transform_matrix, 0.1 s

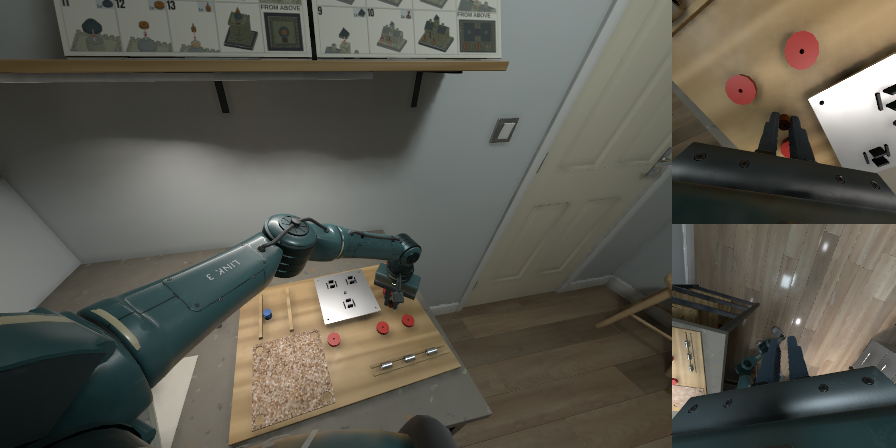R 285 -468 283, 0 -1 -100, -50 -86 1, 12. L 548 9 23, -1 1 -100, 15 99 1, 15. Base. Camera 112 29 592, 77 27 -58, 33 -94 0
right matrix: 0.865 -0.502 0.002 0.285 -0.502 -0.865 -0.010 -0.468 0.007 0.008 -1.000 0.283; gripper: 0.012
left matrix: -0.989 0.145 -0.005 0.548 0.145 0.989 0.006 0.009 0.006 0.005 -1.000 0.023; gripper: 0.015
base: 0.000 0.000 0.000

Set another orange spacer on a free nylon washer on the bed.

left matrix: -0.989 0.146 -0.005 0.549 0.146 0.989 0.006 0.010 0.006 0.005 -1.000 0.038; gripper: 0.008
